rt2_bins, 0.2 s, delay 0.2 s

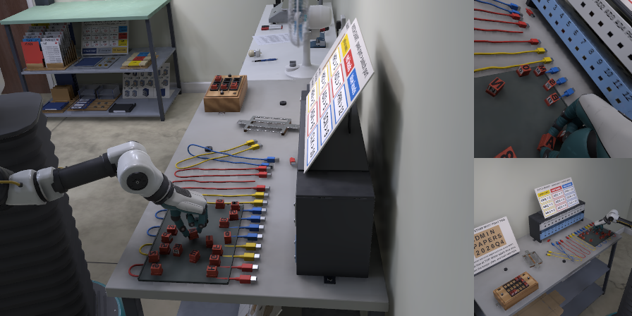R 494 -456 875, 0 0 -100, 99 10 0, 6, tips 15 32 124, 15 63 125, 7 44 71, -10 40 62, -21 39 57. Base. Camera 405 -1392 1570, 19 86 -48, 96 -25 -7

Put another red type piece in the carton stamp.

0 134 139 156 128 128 97 255 128 128 128 128 127 128 128 128 127 128 128 127 127 128 127 128 128 128
